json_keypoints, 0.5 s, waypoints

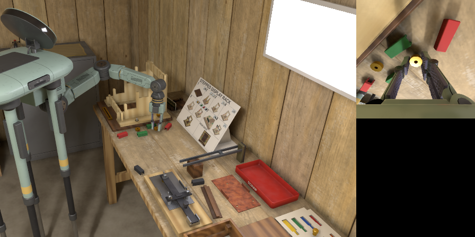R 552 -436 30, -13 -3 -99, 23 -97 0, 27. Base. Camera -982 -1281 1051, 80 37 -48, 44 -90 4
{"arm": {"points": [568.3, -432.3, 148.5, 546.7, -413.2, 29.6, 557.8, -459.4, 29.7]}, "base": [0.0, 0.0, 0.000]}

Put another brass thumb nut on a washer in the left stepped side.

{"arm": {"points": [553.8, -407.4, 207.1, 533.3, -393.0, 88.3, 542.1, -429.7, 88.3]}, "base": [0.0, -0.1, 0.000]}
